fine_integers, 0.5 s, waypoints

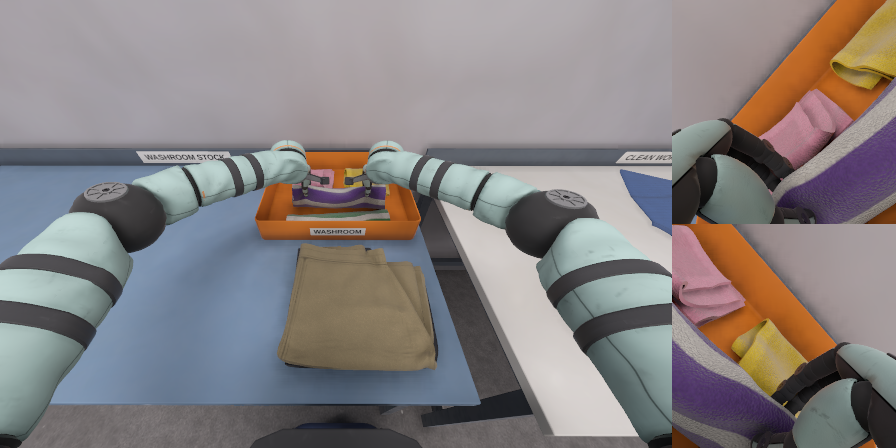R 739 -93 875, 13 0 -99, 99 0 13, 21, tips 13 22 105, 17 56 106, 4 55 106. L 738 89 877, 13 0 -99, -99 0 -13, 18, tips 12 -23 105, 18 -53 106, 3 -53 105. Base. Head 0 34. Camera 192 0 1297, 69 0 -72, 0 -100 0
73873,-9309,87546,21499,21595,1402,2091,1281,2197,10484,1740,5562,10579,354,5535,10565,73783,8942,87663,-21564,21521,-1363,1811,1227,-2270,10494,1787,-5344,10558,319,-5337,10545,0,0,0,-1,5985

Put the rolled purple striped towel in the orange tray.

73364,-9307,86237,21620,21705,1172,1789,1263,2467,10426,1740,5481,10563,354,5413,10468,73283,8939,86387,-21653,21607,-1179,317,1236,-2613,10425,1788,-5136,10520,326,-5230,10512,1,-25,-1,-1,5966
